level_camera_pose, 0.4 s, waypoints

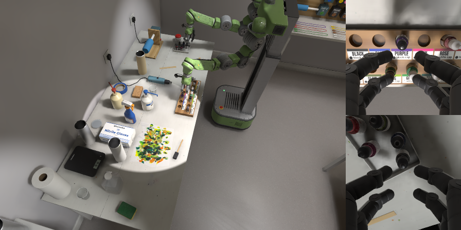R 162 1231 1712, 1 100 0, 63 0 78, 28, tips 19 -22 147, 18 22 147, -18 22 147, -18 -22 147. L 107 1207 1089, -2 100 3, 25 -2 97, 28, tips 19 22 147, 18 -22 146, -18 -22 146, -18 22 146. Base. Camera 1328, 1 82 58, 100 -1 0
R540808678501600500563500578028t500500500i500500500m500500500r500500500 L527802522498600503525498597028t500500500i500500500m500500500r500500500 B500500500

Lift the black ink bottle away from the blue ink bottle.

R540816678500600500562500578019t499505500i500494500m500495500r500505500 Lr500499500
